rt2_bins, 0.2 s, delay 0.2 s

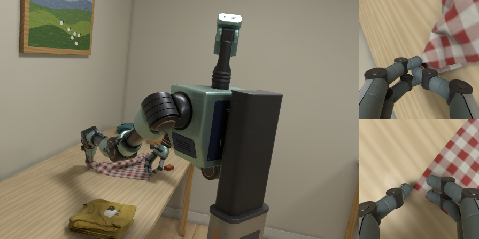R 528 -110 49, 11 42 -90, 99 -1 12, 20, tips 0 -19 146, 12 18 147, -12 18 146. L 786 91 64, 63 -34 -70, -71 11 -70, 0, tips 0 -1 141, 12 -5 146, -12 3 142. Base. Camera -726 885 646, 72 -66 -19, -65 -75 12

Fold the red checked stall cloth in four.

0 129 129 122 128 128 128 214 128 128 128 128 128 128 128 128 128 128 128 128 128 128 128 255 128 128 128 128 128 128 128 128 128 128 128 128
